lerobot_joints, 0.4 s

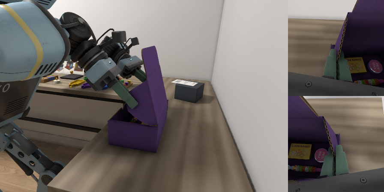R joints 127 32 -82 115 55 -85 67, 583 -79 937, 67 12 -74, 24 -97 7, 2. L joints 109 44 -69 128 33 -82 62, 581 141 933, 84 -16 -52, -23 -97 -7, 2. Torso joints 292. Base. Camera 708 -478 1096, -22 92 -32, 97 24 4
{"right_j1.pos": 127.0, "right_j2.pos": 31.6, "right_j3.pos": -81.7, "right_j4.pos": 114.5, "right_j5.pos": 55.5, "right_j6.pos": -85.0, "right_j7.pos": 66.9, "right_grip.pos": 2, "left_j1.pos": 108.5, "left_j2.pos": 44.5, "left_j3.pos": -69.2, "left_j4.pos": 128.3, "left_j5.pos": 32.7, "left_j6.pos": -81.6, "left_j7.pos": 62.4, "left_grip.pos": 2, "t1.pos": 291.7, "forward.pos": 0.0, "left.pos": 0.0, "turn_left.pos": 0.0}

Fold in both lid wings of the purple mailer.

{"right_j1.pos": 122.4, "right_j2.pos": 25.8, "right_j3.pos": -88.8, "right_j4.pos": 122.0, "right_j5.pos": 30.5, "right_j6.pos": -96.9, "right_j7.pos": 94.6, "right_grip.pos": 0, "left_j1.pos": 101.4, "left_j2.pos": 35.7, "left_j3.pos": -79.0, "left_j4.pos": 131.1, "left_j5.pos": -1.6, "left_j6.pos": -96.9, "left_j7.pos": 82.8, "left_grip.pos": 0, "t1.pos": 291.7, "forward.pos": 0.0, "left.pos": 0.0, "turn_left.pos": 0.0}
